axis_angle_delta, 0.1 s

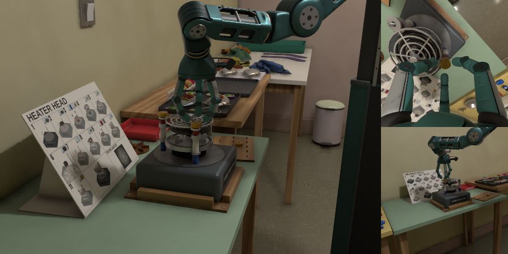R 472 -312 222, 0 1 -100, 86 51 0, 36, tips 0 -25 152, 23 14 152, -23 13 153. Base. Camera 1310 316 517, -75 -58 -30, -61 79 1

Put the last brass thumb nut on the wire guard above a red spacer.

position: -2.5 -0.6 1.3; rotation: 0.00 0.00 1.00 8.5; gripper: 3.7; thumb: 0.0 -0.1 0.0; index: 0.0 0.0 0.0; middle: 0.0 0.0 0.0
base: 0.0 0.0 0.0
